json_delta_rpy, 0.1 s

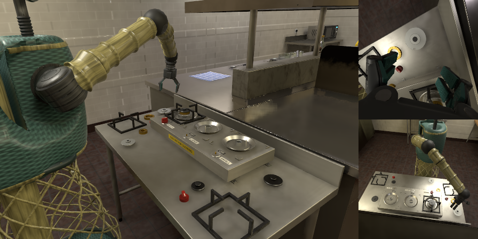R 850 172 1015, -8 9 -99, 64 -76 -12, 99. Base. Camera -172 -1105 1475, 60 70 -38, 75 -66 -3

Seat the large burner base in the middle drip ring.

{"arm": {"position": {"x": 2.6, "y": 20.4, "z": -18.0}, "rotation": {"roll": -0.9, "pitch": -1.0, "yaw": 1.1}, "grip": 0.94}}
